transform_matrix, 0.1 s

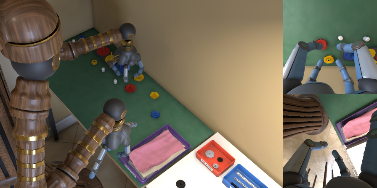R 299 -213 974, -1 5 -100, 54 -84 -5, 28, tips 0 -24 179, 146 0 157, 0 24 179, -146 0 158. L 558 275 859, 0 0 -100, -88 47 0, 69, tips 0 44 178, 45 0 179, 0 -45 179, -45 0 178. Base. Camera 21 -1018 2297, 29 59 -75, 91 -41 3
right matrix: 0.842 0.540 -0.013 0.299 0.540 -0.841 0.048 -0.213 0.015 -0.048 -0.999 0.974; gripper: 0.028; thumb: 0.000 -0.024 0.179; index: 0.146 0.000 0.157; middle: 0.000 0.024 0.179; ring: -0.146 0.000 0.158
left matrix: -0.474 -0.880 -0.002 0.558 -0.880 0.474 -0.001 0.275 0.002 0.002 -1.000 0.859; gripper: 0.069; thumb: 0.000 0.044 0.178; index: 0.045 0.000 0.179; middle: 0.000 -0.045 0.179; ring: -0.045 0.000 0.178
base: 0.000 0.000 0.000

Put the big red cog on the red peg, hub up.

right matrix: 0.842 0.540 -0.013 0.299 0.540 -0.841 0.049 -0.213 0.016 -0.048 -0.999 0.974; index: 0.146 0.000 0.158; ring: -0.146 0.000 0.157
left matrix: -0.475 -0.880 -0.001 0.557 -0.880 0.475 -0.003 0.248 0.004 -0.001 -1.000 0.852; thumb: 0.000 0.044 0.179; index: 0.045 0.000 0.178; middle: 0.000 -0.045 0.180
